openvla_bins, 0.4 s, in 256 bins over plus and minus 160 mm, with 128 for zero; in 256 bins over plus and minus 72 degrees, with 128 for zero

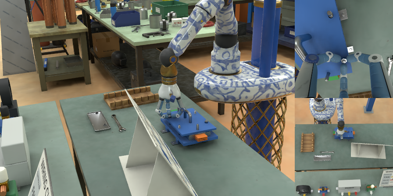R 91 78 1503, 3 93 36, -91 -13 40, 18, tips 0 -17 132, 14 8 132, -15 8 133. Base. Camera 703, -5 -93 -37

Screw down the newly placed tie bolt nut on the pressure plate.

127 127 128 125 65 103 12 128 132 129 124 126 128 133 125 128 128 128 128
